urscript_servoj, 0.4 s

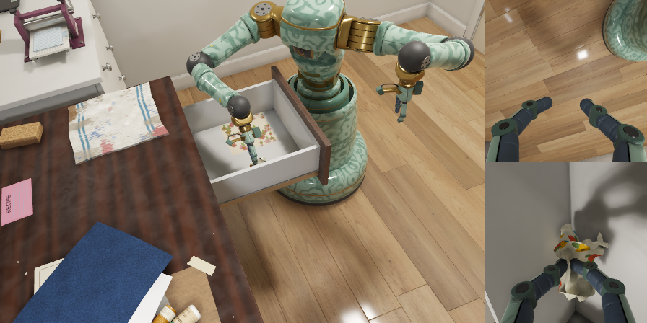R joints 92 37 -82 102 63 -55 -157, 534 -24 629, 43 43 -79, -56 -56 -61, 0, tips 0 -3 97, 0 7 98. L joints 135 74 -89 101 -77 115 -130, 400 330 815, 0 0 -100, -94 -34 0, 22, tips 0 17 97, 0 -16 97. Torso joints 71. Camera 1202 358 1528, -55 -35 -76, -43 90 -10
servoj([1.6055, 0.6534, -1.4331, 1.7777, 1.1026, -0.9612, -2.7476]) # right
rq_move(255) # right
set_thumb([0.000, -0.003, 0.097]) # right
set_index([0.000, 0.007, 0.098]) # right
servoj([2.3579, 1.2859, -1.5497, 1.7635, -1.3404, 1.9986, -2.2627]) # left
rq_move(186) # left
set_thumb([0.000, 0.017, 0.097]) # left
set_index([0.000, -0.016, 0.097]) # left
set_torso([0.071])

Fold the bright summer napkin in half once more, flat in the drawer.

servoj([1.6304, 0.6130, -1.4012, 1.7688, 1.1361, -1.1519, -2.4277]) # right
set_thumb([0.000, 0.011, 0.090]) # right
set_index([0.000, -0.013, 0.087]) # right
rq_move(185) # left
set_thumb([0.000, 0.017, 0.096]) # left
set_index([0.000, -0.017, 0.097]) # left
